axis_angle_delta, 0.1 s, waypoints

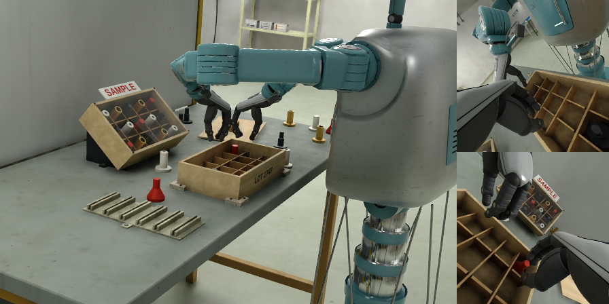R 441 80 110, 3 -1 -100, 98 18 3, 27, tips 15 26 124, 24 68 125, 6 68 125. L 439 225 133, 0 0 -100, 17 99 0, 15, tips 15 -31 125, 23 -62 125, 7 -62 125. Base. Camera -604 1565 628, 57 -76 -30, -78 -61 8

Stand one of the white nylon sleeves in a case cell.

right position: -1.5 -2.1 0.0; rotation: -0.03 0.08 1.00 11.5; gripper: 2.8; thumb: 0.0 -0.1 0.0; index: 0.0 0.1 0.0; middle: 0.0 0.1 0.0
left position: 0.0 0.0 0.0; rotation: -0.78 0.57 0.25 0.2; gripper: 1.6; thumb: 0.0 0.1 -0.1; index: 0.0 0.0 -0.1; middle: 0.0 -0.1 0.0
base: 0.0 0.0 0.0
